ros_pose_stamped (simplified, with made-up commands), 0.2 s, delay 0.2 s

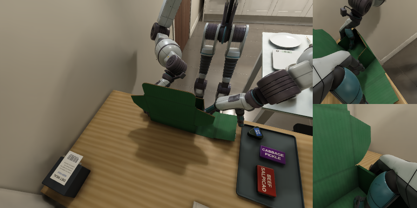R 657 -229 862, 57 16 -80, 52 -83 19, 42, tips 32 30 152, 29 93 155, 6 93 154. L 630 87 896, 13 6 -99, 2 100 6, 115, tips 21 10 153, 30 -126 155, 6 -126 155. Base. Camera 1033 13 1500, -52 -32 -79, -37 92 -13
right_pose: {position: {x: 0.6570, y: -0.2286, z: 0.8616}, orientation: {x: 0.905, y: 0.287, z: 0.312, w: 0.008}}
right_gripper: {position: 0.0425}
right_thumb: {thumb_x: 0.0315, thumb_y: 0.0302, thumb_z: 0.1517}
right_index: {index_x: 0.0292, index_y: 0.0928, index_z: 0.1552}
right_middle: {middle_x: 0.0060, middle_y: 0.0932, middle_z: 0.1541}
left_pose: {position: {x: 0.6302, y: 0.0873, z: 0.8956}, orientation: {x: 0.011, y: 0.997, z: 0.032, w: 0.063}}
left_gripper: {position: 0.1152}
left_thumb: {thumb_x: 0.0214, thumb_y: 0.0099, thumb_z: 0.1530}
left_index: {index_x: 0.0298, index_y: -0.1257, index_z: 0.1549}
left_middle: {middle_x: 0.0056, middle_y: -0.1257, middle_z: 0.1547}
base: {forward: 0.0000, left: 0.0000, turn_left: 0.000}

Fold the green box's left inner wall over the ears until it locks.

right_pose: {position: {x: 0.6589, y: -0.2292, z: 0.8476}, orientation: {x: 0.907, y: 0.289, z: 0.305, w: 0.018}}
right_gripper: {position: 0.0506}
right_thumb: {thumb_x: 0.0211, thumb_y: 0.0223, thumb_z: 0.1527}
right_index: {index_x: 0.0293, index_y: 0.0918, index_z: 0.1551}
right_middle: {middle_x: 0.0058, middle_y: 0.0930, middle_z: 0.1549}
left_pose: {position: {x: 0.6009, y: 0.0493, z: 0.8932}, orientation: {x: 0.011, y: 0.998, z: 0.035, w: 0.042}}
left_thumb: {thumb_x: 0.0213, thumb_y: 0.0095, thumb_z: 0.1536}
left_index: {index_x: 0.0298, index_y: -0.1260, index_z: 0.1550}
left_middle: {middle_x: 0.0061, middle_y: -0.1257, middle_z: 0.1547}
